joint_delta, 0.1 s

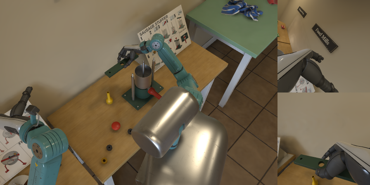R joints 14 48 34 112 73 -84 42, 469 -422 1075, 28 65 -71, 92 -39 0, 21, tips 15 22 124, 15 70 126, 6 45 63. L joints 100 21 -25 106 36 -101 123, 541 131 1467, 64 -76 -11, -75 -65 14, 96, tips 15 12 123, 21 -106 124, 4 -106 125. Torso joints 303. Base. Camera 44 336 2048, 23 -52 -82, -92 -40 0

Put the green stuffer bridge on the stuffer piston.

R477525601478571439465485t503522494i504477493m500500500 L500500500500500499500500 B500500500
